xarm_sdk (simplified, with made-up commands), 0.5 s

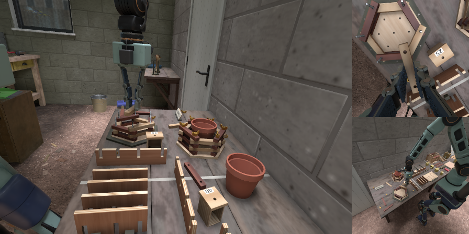R 333 295 149, 1 0 -100, 95 -33 1, 16. Base. Camera 379 -252 334, 16 91 -38, 99 -14 8
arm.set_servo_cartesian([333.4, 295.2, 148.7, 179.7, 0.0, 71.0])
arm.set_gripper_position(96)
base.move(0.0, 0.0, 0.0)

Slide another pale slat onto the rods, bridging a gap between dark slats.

arm.set_servo_cartesian([271.7, 368.4, 134.5, 179.9, -0.3, 88.7])
arm.set_gripper_position(54)
base.move(-0.1, 0.1, 0.0)
